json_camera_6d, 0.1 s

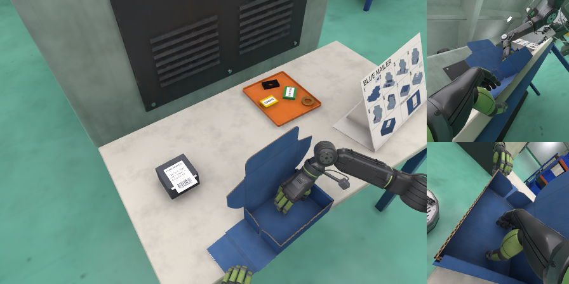R 275 215 1062, 5 63 78, -83 46 -32, 71, tips 16 2 124, 21 88 125, 4 88 125, -12 90 122, -27 89 109. L 95 417 924, 32 -12 94, -22 95 20, 45, tips 15 -17 125, 21 -76 126, 4 -77 125, -12 -78 121, -27 -79 109. Base. Camera 989, -6 -63 -77
{"right": {"position": [0.275, 0.215, 1.062], "rotation": [0.557, 0.631, -0.540, -0.829, 0.459, -0.320], "gripper": 0.071, "thumb": [0.016, 0.002, 0.124], "index": [0.021, 0.088, 0.125], "middle": [0.004, 0.088, 0.125], "ring": [-0.012, 0.090, 0.122], "little": [-0.027, 0.089, 0.109]}, "left": {"position": [0.095, 0.417, 0.924], "rotation": [0.920, 0.274, -0.280, -0.223, 0.954, 0.202], "gripper": 0.045, "thumb": [0.015, -0.017, 0.125], "index": [0.021, -0.076, 0.126], "middle": [0.004, -0.077, 0.125], "ring": [-0.012, -0.078, 0.121], "little": [-0.027, -0.079, 0.109]}, "base": [0.000, 0.000, 0.000]}

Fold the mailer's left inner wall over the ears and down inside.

{"right": {"position": [0.278, 0.223, 1.073], "rotation": [0.560, 0.623, -0.546, -0.827, 0.461, -0.323], "gripper": 0.068, "thumb": [0.015, 0.005, 0.125], "index": [0.021, 0.089, 0.125], "middle": [0.004, 0.088, 0.126], "ring": [-0.012, 0.089, 0.122], "little": [-0.028, 0.092, 0.108]}, "left": {"position": [0.083, 0.400, 0.937], "rotation": [0.920, 0.273, -0.281, -0.222, 0.954, 0.201], "gripper": 0.045, "thumb": [0.015, -0.017, 0.124], "index": [0.021, -0.076, 0.126], "middle": [0.004, -0.077, 0.125], "ring": [-0.012, -0.077, 0.121], "little": [-0.027, -0.079, 0.109]}, "base": [0.000, 0.000, 0.000]}
